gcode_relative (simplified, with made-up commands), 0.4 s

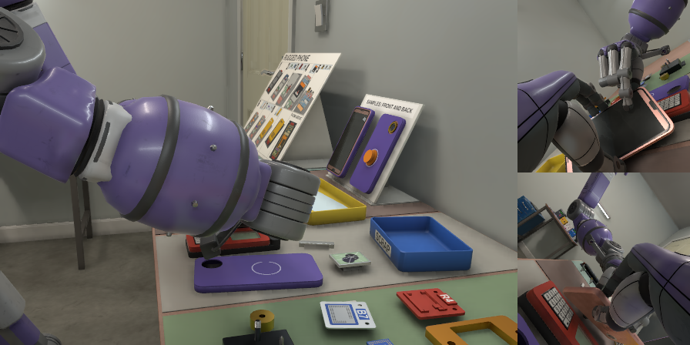R 405 -202 50, 20 69 -70, -29 72 63, 0, tips 16 37 123, 16 56 124, 6 44 65, -10 41 57. L 437 -163 42, 24 -60 -76, -29 71 -65, 68, tips 15 -5 124, 24 -88 125, 6 -88 125, -10 -43 56. Base. Camera 262 -834 268, 28 93 -25, 96 -28 1

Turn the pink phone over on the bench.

T1 M100 (middle) 0.0 0.6 -1.2
T1 M100 (ring) 0.0 1.2 -1.0
T2 G91 G1 X0.0 Y0.0 Z0.0 A0.0 B0.0 C0.0 S73.0
T2 M100 (thumb) 0.2 16.5 0.4
T2 M100 (index) 0.3 -9.5 0.0
T2 M100 (middle) 0.1 -8.8 0.5
